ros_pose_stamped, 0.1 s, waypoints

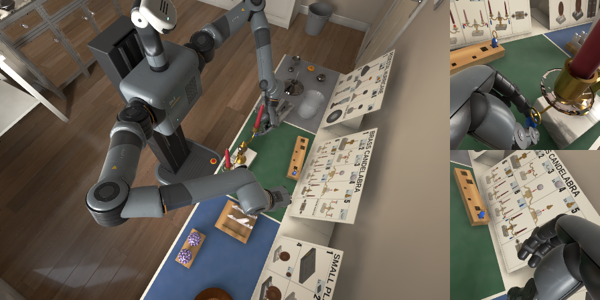R 601 -181 223, 0 0 -100, 71 70 0, 38, tips 17 20 123, 26 74 125, 6 74 125, -13 40 66. L 422 139 101, -42 -60 -69, -90 37 22, 4, tips 17 -32 123, 25 -58 125, 6 -45 64, -14 -43 56. Base. Camera 539 -428 996, -21 40 -89, 88 47 0
right_pose: {position: {x: 0.6005, y: -0.1809, z: 0.2232}, orientation: {x: -0.385, y: -0.923, z: -0.001, w: 0.000}}
right_gripper: {position: 0.0377}
right_thumb: {thumb_x: 0.0166, thumb_y: 0.0198, thumb_z: 0.1233}
right_index: {index_x: 0.0260, index_y: 0.0741, index_z: 0.1245}
right_middle: {middle_x: 0.0056, middle_y: 0.0738, middle_z: 0.1246}
right_ring: {ring_x: -0.0131, ring_y: 0.0403, ring_z: 0.0664}
left_pose: {position: {x: 0.4216, y: 0.1392, z: 0.1013}, orientation: {x: 0.546, y: -0.738, z: 0.126, w: 0.376}}
left_gripper: {position: 0.0036}
left_thumb: {thumb_x: 0.0170, thumb_y: -0.0318, thumb_z: 0.1234}
left_index: {index_x: 0.0245, index_y: -0.0584, index_z: 0.1248}
left_middle: {middle_x: 0.0056, middle_y: -0.0453, middle_z: 0.0635}
left_ring: {ring_x: -0.0136, ring_y: -0.0431, ring_z: 0.0562}
base: {forward: 0.0000, left: 0.0000, turn_left: 0.000}

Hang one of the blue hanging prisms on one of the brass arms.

right_pose: {position: {x: 0.6009, y: -0.1806, z: 0.2235}, orientation: {x: -0.385, y: -0.923, z: -0.001, w: 0.000}}
right_thumb: {thumb_x: 0.0167, thumb_y: 0.0201, thumb_z: 0.1233}
right_index: {index_x: 0.0257, index_y: 0.0742, index_z: 0.1246}
right_middle: {middle_x: 0.0056, middle_y: 0.0739, middle_z: 0.1245}
right_ring: {ring_x: -0.0132, ring_y: 0.0403, ring_z: 0.0665}
left_pose: {position: {x: 0.4209, y: 0.1321, z: 0.0953}, orientation: {x: 0.540, y: -0.743, z: 0.125, w: 0.376}}
left_gripper: {position: 0.0000}
left_thumb: {thumb_x: 0.0188, thumb_y: -0.0399, thumb_z: 0.1214}
left_index: {index_x: 0.0235, index_y: -0.0506, index_z: 0.1219}
left_middle: {middle_x: 0.0056, middle_y: -0.0454, middle_z: 0.0636}
left_ring: {ring_x: -0.0134, ring_y: -0.0432, ring_z: 0.0562}
base: {forward: 0.0001, left: 0.0000, turn_left: 0.000}
